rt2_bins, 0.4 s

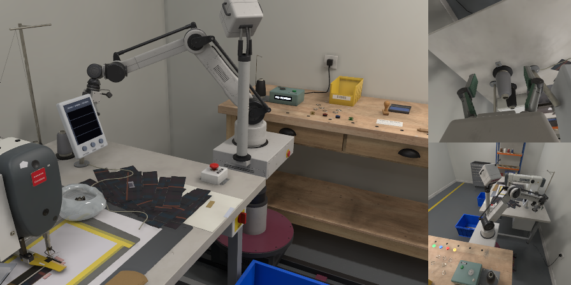R 686 493 936, 5 32 -95, -99 14 0, 101. Base. Camera -813 1863 1604, 46 -81 -38, -87 -49 0

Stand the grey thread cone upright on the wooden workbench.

0 137 188 106 132 128 128 52 128 128 128
